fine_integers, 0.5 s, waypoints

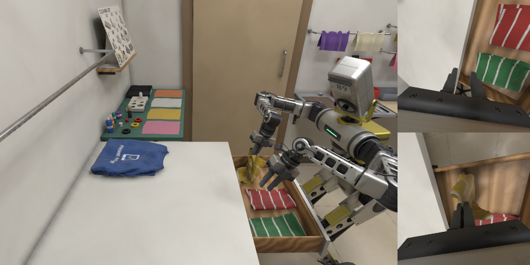R 437 -96 815, 32 -4 -95, -95 2 -32, 4. L 508 216 882, 50 -7 -86, -86 11 -50, 29. Base. Camera 900 928 1526, -15 -87 -48, -99 16 2
43691,-9573,81500,-20317,20824,-3812,376,50843,21628,88208,-18133,20591,-5584,2923,0,0,0

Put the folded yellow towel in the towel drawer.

36659,-9269,74458,-22831,19784,-2530,241,50859,21628,88190,-18134,20590,-5584,2923,-13,0,0
